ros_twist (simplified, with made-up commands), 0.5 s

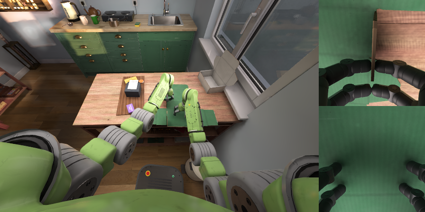R 553 -131 799, 14 0 -99, -7 100 -1, 90, tips 18 -50 147, 18 56 145, -18 49 147, -18 -48 147. L 674 -2 817, 21 -4 -98, -7 100 -6, 1, tips 18 10 131, 18 -8 131, -18 -8 130, -18 8 131. Base. Camera 102 7 1519, 57 5 -82, 9 -100 0

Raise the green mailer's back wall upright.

right_twist: {linear: {x: 0.001, y: 0.000, z: 0.001}, angular: {x: 0.00, y: 0.00, z: 0.00}}
right_gripper: {position: 0.075}
right_thumb: {thumb_x: 0.000, thumb_y: 0.000, thumb_z: 0.000}
right_index: {index_x: 0.000, index_y: 0.000, index_z: 0.000}
right_middle: {middle_x: 0.000, middle_y: 0.000, middle_z: 0.000}
right_ring: {ring_x: 0.000, ring_y: 0.000, ring_z: 0.000}
left_twist: {linear: {x: 0.000, y: 0.000, z: 0.000}, angular: {x: 0.00, y: 0.00, z: 0.00}}
left_gripper: {position: 0.000}
left_thumb: {thumb_x: 0.000, thumb_y: -0.019, thumb_z: -0.014}
left_index: {index_x: 0.000, index_y: 0.027, index_z: -0.021}
left_middle: {middle_x: 0.000, middle_y: 0.027, middle_z: -0.021}
left_ring: {ring_x: 0.000, ring_y: -0.028, ring_z: -0.022}
cmd_vel: {linear: {x: 0.000, y: 0.000}, angular: {z: 0.000}}
